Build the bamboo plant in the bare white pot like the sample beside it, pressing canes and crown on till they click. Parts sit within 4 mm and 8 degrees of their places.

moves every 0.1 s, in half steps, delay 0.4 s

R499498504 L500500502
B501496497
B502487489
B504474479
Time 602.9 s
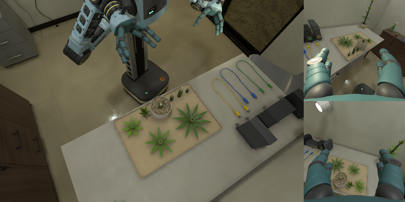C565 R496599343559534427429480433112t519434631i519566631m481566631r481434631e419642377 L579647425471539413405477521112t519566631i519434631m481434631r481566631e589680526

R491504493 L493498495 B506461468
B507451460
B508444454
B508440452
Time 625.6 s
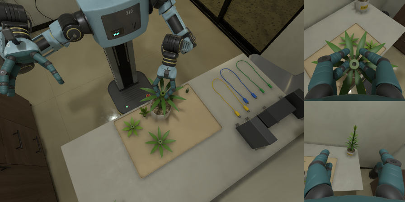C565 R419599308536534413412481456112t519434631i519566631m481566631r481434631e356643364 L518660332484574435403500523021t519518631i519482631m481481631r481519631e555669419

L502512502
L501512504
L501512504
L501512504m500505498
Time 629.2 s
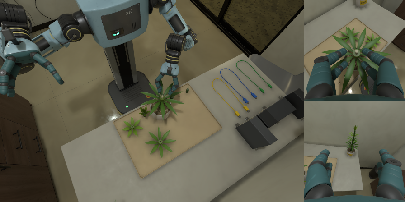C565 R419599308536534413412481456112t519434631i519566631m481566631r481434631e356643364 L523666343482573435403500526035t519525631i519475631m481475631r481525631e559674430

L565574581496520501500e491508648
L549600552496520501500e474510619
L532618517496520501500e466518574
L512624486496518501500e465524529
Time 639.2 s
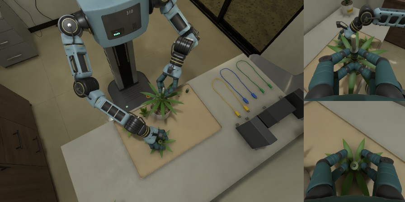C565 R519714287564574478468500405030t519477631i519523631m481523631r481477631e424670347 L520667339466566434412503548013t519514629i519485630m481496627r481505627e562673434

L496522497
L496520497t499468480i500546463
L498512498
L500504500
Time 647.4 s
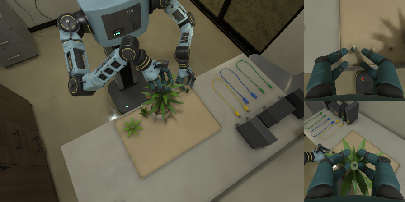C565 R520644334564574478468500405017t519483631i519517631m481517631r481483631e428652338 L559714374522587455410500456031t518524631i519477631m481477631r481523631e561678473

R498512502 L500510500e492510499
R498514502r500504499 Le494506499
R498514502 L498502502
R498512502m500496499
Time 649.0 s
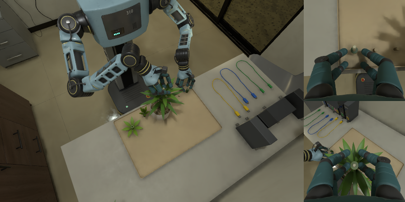C565 R520652334564574478468500405017t519483631i519517631m481517631r481483631e424657339 L560717373522587455410500456031t518524631i519477631m481477631r481523631e560680473

R498500502t500493500i500507500m500504498r500496498 L498500500t500489500i500511500m500512500r500489500
Rm500505499r500495499 Lt500489500i500511500r500489500
R498500502t500498500i500503500r500496500 Lt500496499i500507498m500508498r500493498
R496498501m500503501r500497501 Lt500485493i500524489m500524488r500477489
R487486504 Lt500473484i500539473m500537473r500463474
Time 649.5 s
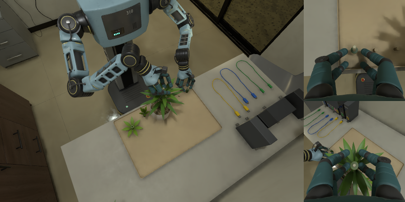C565 R520652334564574478468500405022t519480631i519519631m481518630r481482631e424657339 L560717373522587455410500456026t518521631i519479631m481479631r481521631e560680473

R475474504 Lt500468478i500545463m500539465r500461466
R448466498500498500500m500501501e473496494 Lt500469479m500535468r500465469
R421468488e448500494 Lt500469480i500545462m500536468r500465469
R393480473500496500500e417508499 L498486502t500470481
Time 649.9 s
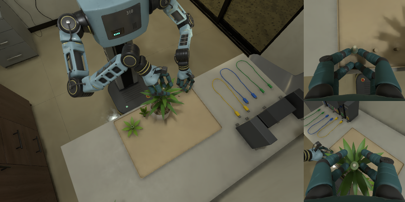C565 R520652334564574478468500405030t519477631i519523631m481522630r481478630e424657339 L560718373522587455410500456010t518513630i519487630m481495627r481506627e560680473

R378494463500494500500e396512506 L498472500
R373516454502492502500e380518518 L498456500
R378536451502492502500e376522532 L496442499500504500500
R394564449502492502500e380526544 L490420497500508500500
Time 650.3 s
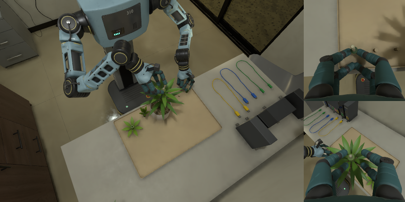C565 R509647332564574479469500405030t519477631i519523631m481523631r481477631e416657338 L560717373522587455410500456009t518512629i519487630m481496627r481505627e560680473

R410586452500492502500e391528554 L483400493500514500500
R430606455500492502500 L476386486500518500500
R446616457500492502500 L474378484500522500500
R462626460500492502500 L473376480500526500500e532470426
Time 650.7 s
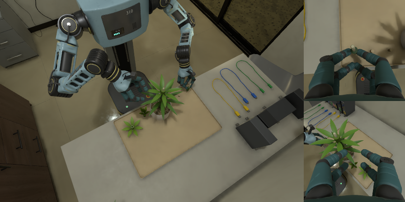C565 R491650325565574482473500404030t519477631i519523631m481523631r481477631e401659340 L559710373522587455410500457009t518512629i519487630m481496627r481505627e561679472

R473630464499492504500 L473376478500528500500e546446426
R484632469499492504500 L471376475500528500500e548430424
R494632475500492502500 L469378475500528500500e548416426
R503628480 L466378473500530502500e541408427
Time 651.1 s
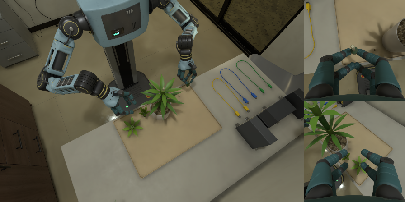C565 R479668317565574486478501402030t519477631i519523631m481524631r481477631e383664350 L556690371517587453406500467009t518512629i519487630m481496627r481505627e565676464

R510620485498496500500 L464380470500530502500e537402433
R513596492498496502500 L459382465500530502500e527396431
R513568496 L453386461500530502500e515396429
R508536499 L444394455500530502500t501471482i500545461e501402425
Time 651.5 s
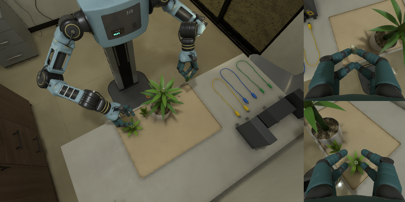C565 R477691311565575489483501401030t519477631i519523631m481524631r481477631e379669356 L550670366509587451402501483009t518512629i519487630m481496627r481505627e573666452

L435404448500528500500e486414419
L422424440498526500500e469434412
L411448432498524500500
L409478432498522502500
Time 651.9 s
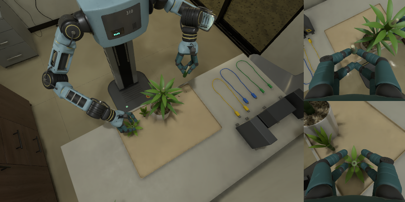C565 R479708309565576490485500401030t519477631i519523631m481524631r481477631e382675359 L542648358499587451400500503009t518512629i519487630m481496627r481505627e578644436

L417504437498518502500
L436522454498514502500
L460530474
L481526489
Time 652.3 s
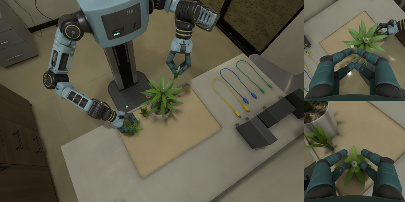C565 R479709309565576490485500401030t519477631i519523631m481524631r481477631e382675360 L528637347492587452402500517009t519512629i519487630m481496627r481505627e572635421

L494520499
L500512502
L502508502
hold
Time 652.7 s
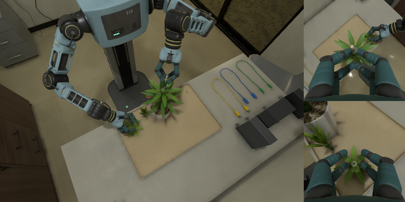C565 R479709309565576490485500401030t519477631i519523631m481524631r481477631e382675360 L520641340489587452403500523009t519512629i519487630m481496627r481505627e568635415

L500502502
hold
Li500545460
hold
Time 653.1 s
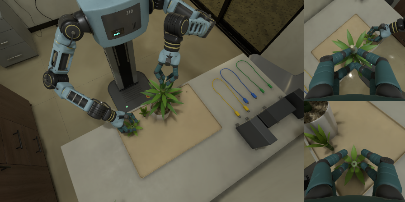C565 R479709309565576490485500401030t519477631i519523631m481524631r481477631e382675360 L519643340488587452403500523009t519512629i519487630m481496627r481505627e568636415

hold
hold
L501500504
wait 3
Rm500499500 L502498502500500498500
R502504502t500507498i500489497m500488497r500510497 L501498504499500492500
R502508502t500502500i500498500m500498500r500502500 L501500504496500487500
R502512502t500510497i500485495m500485495r500515495 L501502504496500487500
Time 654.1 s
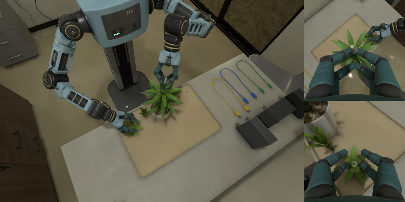C565 R479709309565576490485500401030t519477631i519523631m481524631r481477631e382675360 L519644340488587452403500523009t519512629i519487630m481496627r481505627e568637416

R502512502t500498501i500503501m500503501r500497501 L499502504t499471483i500545459
R504512503m500504501 L500504502
R504512503r500493503 L500508502
R504510503 L502512502
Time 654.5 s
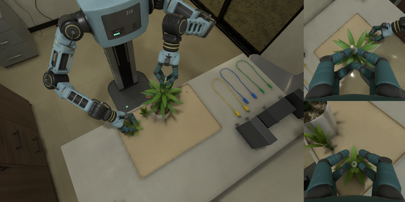C565 R479710309565575490485500401019t519482630i519517630m481517630r481483629e382675360 L520644340493587451403506523009t519512629i519487630m481496627r481505627e568636415

R504510503 L501512504
R504510501 L499512504
R504510501 L499512504
L502512502
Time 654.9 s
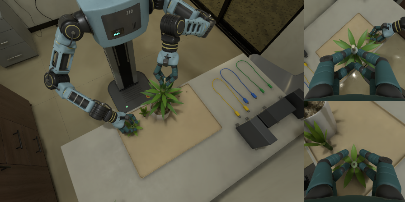C565 R480712309565576490485500401024t519479631i519520630m481520631r481480631e383675360 L520645340494587450403507523009t518512629i519487630m481496627r481505627e568636415

R502502502 L502510502
L502510502
L501510504
hold
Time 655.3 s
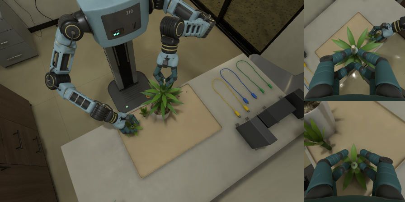C565 R480714309565575490485500401025t519479631i519521631m481520631r481479631e384676360 L519647340494587450403507523009t518512629i519487630m481496627r481505627e568637416

hold
L502502502
hold
hold
